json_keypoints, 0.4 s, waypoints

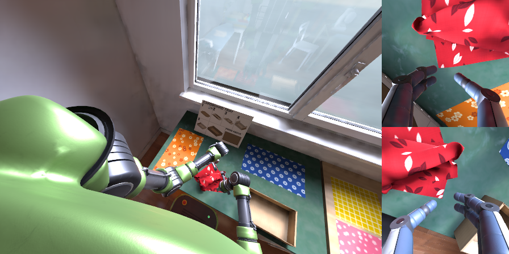R 327 -108 82, 16 -14 -98, 65 -73 21, 32, tips 0 -25 145, 12 24 146, -12 24 146. L 444 39 82, 16 -13 -98, -66 73 -21, 33, tips 0 26 146, 12 -24 147, -12 -24 147. Base. Camera 96 32 1010, 50 25 -83, 45 -89 0
{"right": {"points": [307.9, -91.3, 199.6, 310.4, -88.8, 76.9, 344.5, -126.8, 87.9], "thumb": [0.0, -25.2, 145.3], "index": [11.5, 24.4, 146.5], "middle": [-11.5, 23.7, 146.4]}, "left": {"points": [424.7, 54.3, 198.9, 426.9, 57.7, 76.1, 461.4, 19.4, 87.0], "thumb": [0.0, 25.7, 145.9], "index": [11.5, -24.2, 147.1], "middle": [-11.5, -24.0, 146.8]}, "base": [0.0, 0.0, 0.000]}

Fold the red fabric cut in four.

{"right": {"points": [310.4, -87.6, 179.9, 308.4, -73.5, 57.9, 330.6, -120.9, 63.4], "thumb": [0.0, -25.5, 145.4], "index": [11.5, 24.1, 146.4], "middle": [-11.5, 24.3, 146.1]}, "left": {"points": [447.3, 34.9, 178.5, 436.4, 42.9, 56.4, 472.5, 5.0, 62.0], "thumb": [0.0, 26.3, 146.2], "index": [11.5, -24.1, 147.2], "middle": [-11.5, -24.3, 146.9]}, "base": [-0.1, -0.2, 0.000]}
